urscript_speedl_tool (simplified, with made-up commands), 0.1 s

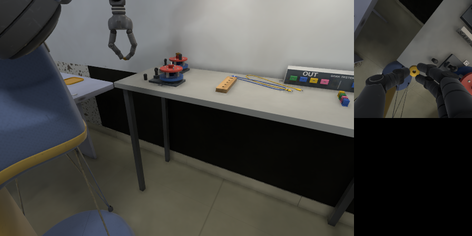R -263 169 958, -1 100 0, 99 1 11, 14, tips 0 -19 176, 15 19 178, -15 17 177. Base. Camera 1152, -1 48 87, 100 2 0

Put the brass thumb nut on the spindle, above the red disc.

speedl(in_tool([-0.057, 0.198, -0.011, -0.03, 0.04, -0.16]), a=5)
rq_move(254)
set_thumb([0.000, 0.000, 0.000])
set_index([0.000, 0.000, 0.000])
set_middle([0.000, 0.000, 0.000])
set_base([0.000, 0.000, 0.00])
